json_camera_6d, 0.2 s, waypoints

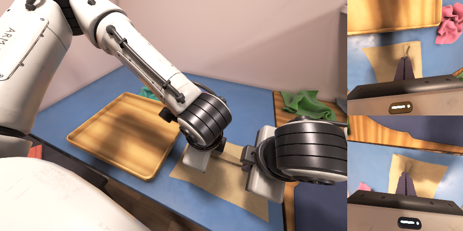R 208 146 403, 18 40 90, -38 87 -31, 2. L 92 111 443, 18 41 89, 38 -87 32, 2. Base. Head 32 42. Camera 398, 0 -74 -67
{"right": {"position": [0.208, 0.146, 0.403], "rotation": [0.908, 0.280, -0.312, -0.377, 0.872, -0.312], "gripper": 0.002}, "left": {"position": [0.092, 0.111, 0.443], "rotation": [-0.906, -0.282, 0.315, 0.381, -0.868, 0.319], "gripper": 0.002}, "base": [0.000, 0.000, 0.000], "head": [0.558, 0.733]}

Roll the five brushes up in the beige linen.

{"right": {"position": [0.209, 0.144, 0.406], "rotation": [0.908, 0.280, -0.312, -0.376, 0.872, -0.312], "gripper": 0.003}, "left": {"position": [0.093, 0.109, 0.446], "rotation": [-0.907, -0.284, 0.312, 0.380, -0.871, 0.312], "gripper": 0.003}, "base": [0.000, 0.000, 0.000], "head": [0.561, 0.733]}
